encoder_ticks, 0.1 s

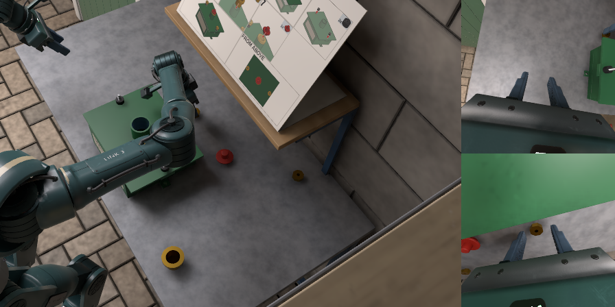R joints 83 30 -103 69 -105 66 -105, 608 -230 47, 24 -12 -96, 50 87 2, 51. L joints 99 44 -110 105 73 -47 -142, 540 131 153, 45 -29 -85, -53 -85 0, 40. Torso joints 405. Base. Camera -130 -688 1173, 49 21 -84, 47 -88 6
2989,2394,873,2830,853,2801,848,51,3169,2549,793,3247,2875,1514,428,40,405,0,0,2048

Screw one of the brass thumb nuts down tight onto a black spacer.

2977,2383,882,2786,882,2802,805,51,3169,2549,793,3246,2875,1514,428,40,405,0,0,2048
